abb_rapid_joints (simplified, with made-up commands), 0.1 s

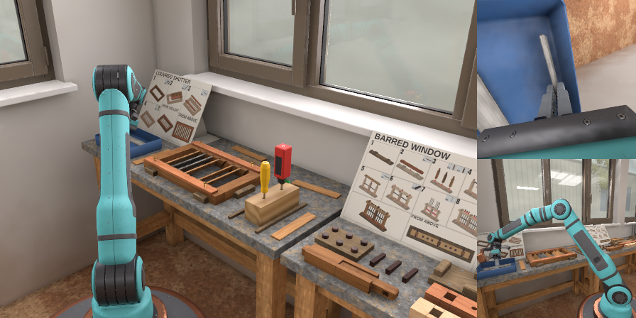R joints -17 29 85 23 86 -44, 780 310 40, -41 28 -87, -71 50 50, 6. Camera -942 -546 797, 90 17 -41, 18 -98 -1
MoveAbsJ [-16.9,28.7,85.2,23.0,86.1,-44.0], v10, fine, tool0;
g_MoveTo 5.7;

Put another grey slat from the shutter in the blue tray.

MoveAbsJ [-17.0,28.8,85.1,22.9,86.2,-43.9], v20, fine, tool0;
g_MoveTo 21.0;
